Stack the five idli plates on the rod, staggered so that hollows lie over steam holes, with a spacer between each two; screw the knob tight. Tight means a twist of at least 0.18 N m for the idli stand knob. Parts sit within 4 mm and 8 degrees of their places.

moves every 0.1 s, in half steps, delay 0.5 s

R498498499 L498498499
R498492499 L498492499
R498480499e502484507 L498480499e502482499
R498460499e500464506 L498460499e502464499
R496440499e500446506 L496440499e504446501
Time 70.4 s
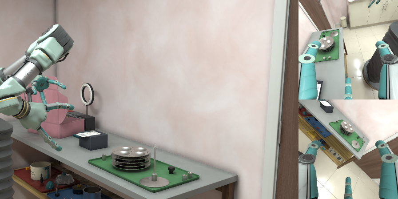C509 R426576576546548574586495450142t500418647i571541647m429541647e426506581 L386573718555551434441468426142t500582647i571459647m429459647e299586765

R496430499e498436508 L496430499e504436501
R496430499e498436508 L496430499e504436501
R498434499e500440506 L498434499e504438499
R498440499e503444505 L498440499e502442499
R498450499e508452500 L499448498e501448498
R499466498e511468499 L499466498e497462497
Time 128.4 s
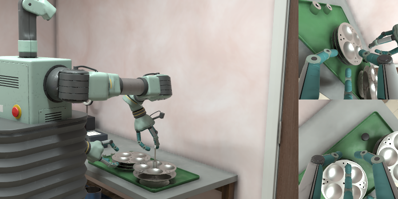C509 R510623691541591500456520413036t500474647i523513646m478513646e512548628 L466633676568543559532410528061t500538647i534481647m466481647e365623673

hold
hold
hold
R499498497
hold
hold
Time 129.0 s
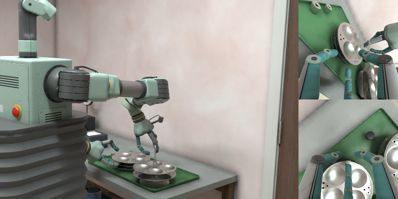C509 R510628692542591501456521413036t500474647i523513646m478513646e511551629 L466633676568543559532410528061t500538647i534481647m466481647e365623673

R501514498
R501528498
R500534500
R498530499e489516510 L501500498
R498520499e490506512 L505498503
R499514497e493500507 L512498510
R498508499m498501501e493500507 L523498520
Rm497501501e494502506 L533498526
Rm496501501 L536498529
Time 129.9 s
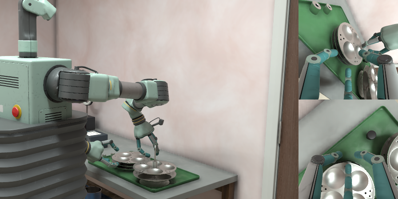C509 R511632692542591501456521413036t500474647i523513646m478513646e510554629 L466633676568543559532410528061t500538647i534481647m466481647e365623673

R498500496m495501502 L534498529
R498492496m495502502 L525498524
R498484496m494502502 L516496515
R498470499
R498462499m494502502 L502496501
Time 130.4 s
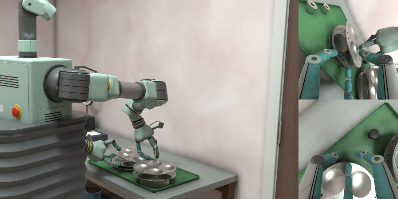C509 R511635692542591501456521413034t500474647i523513646m480512646e509554630 L469633679568543559532409528061t500538647i534481647m466481647e367621675

R498466499
Rm499501500
Rm502500499
Rm503499499
hold
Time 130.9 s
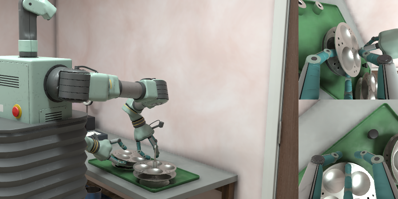C509 R511633692542591501456521413035t500474647i523513646m478512646e510552630 L474633683568543559532410528061t500538647i534481647m466480647e371619678

hold
Lt500490502
Lt500487501
Lt500479494
Rm501500500 Lt500475489
Lt500476488
